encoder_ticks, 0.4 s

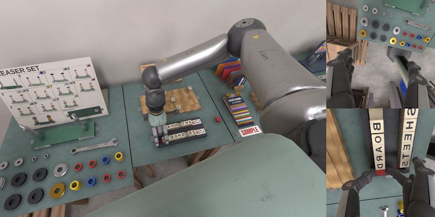R joints 86 30 -113 108 -68 -7 -5, 424 -131 859, -8 1 -100, -99 15 8, 20, tips 0 -20 145, 23 79 145, 0 18 147, -23 79 145. L joints 11 129 -5 127 -71 35 -143, 347 445 1176, 0 0 -100, 0 -100 0, 126, tips 0 76 145, 23 -74 147, 0 -74 147, -23 -74 147. Torso joints 800. Base. Head -23 56. Camera 119 -26 1515, 51 -22 -83, -39 -92 0
3026,2392,766,3279,1274,1974,1994,20,0,-20,145,23,79,145,0,18,147,-23,79,145,2173,3512,1995,3493,1240,2442,425,126,0,76,145,23,-74,147,0,-74,147,-23,-74,147,800,0,0,2048,1786,2685

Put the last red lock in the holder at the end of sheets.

3045,2402,778,3301,1255,1988,2007,43,0,-31,145,23,94,136,0,30,147,-23,94,136,2174,3512,1995,3493,1239,2442,425,126,0,76,145,23,-74,147,0,-74,147,-23,-74,147,800,0,0,2048,1787,2685
